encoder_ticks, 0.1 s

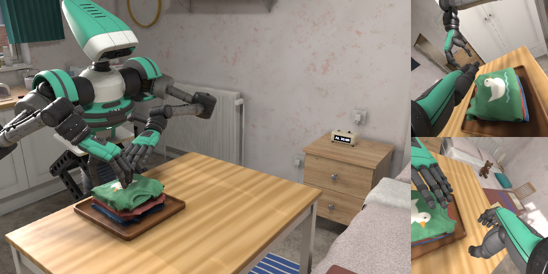R joints 67 63 -31 90 89 -81 -24, 571 -340 173, 0 0 -100, 74 67 0, 63, tips 15 8 124, 21 86 125, 4 86 125, -12 86 122, -28 88 109. L joints 81 23 -76 108 57 -45 20, 462 -167 110, 11 -33 -94, -37 86 -35, 30, tips 55 -104 74, 27 -144 97, 5 -153 102, -18 -145 98, -39 -122 87. Torso joints 171. Base. Camera 1339 -851 604, -61 71 -33, 76 65 -2
2809,2767,1691,3078,3063,1123,1771,63,15,8,124,21,86,125,4,86,125,-12,86,122,-28,88,109,2967,2308,1186,3276,2695,1534,2271,30,55,-104,74,27,-144,97,5,-153,102,-18,-145,98,-39,-122,87,171,0,0,2048

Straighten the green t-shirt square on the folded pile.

2809,2767,1691,3078,3063,1123,1771,63,15,7,124,20,86,125,4,86,125,-12,86,122,-28,88,109,3004,2310,1202,3263,2715,1464,2301,30,56,-104,74,27,-144,97,4,-153,102,-18,-145,97,-40,-123,85,171,0,0,2048
